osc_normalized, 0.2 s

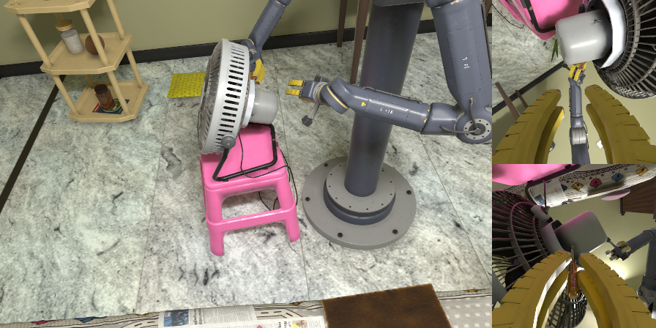R 460 -162 661, 0 100 -2, -95 1 32, 10. L 311 79 785, 44 -77 -47, 82 13 55, 35. Camera 423 1111 1589, 6 -67 -74, -100 2 -10

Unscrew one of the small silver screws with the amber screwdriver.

[0.033, -0.002, -0.003, -0.004, -0.603, 0.010, 0.99, 0.000, 0.000, 0.000, 0.000, 0.000, 0.000, 0.39]
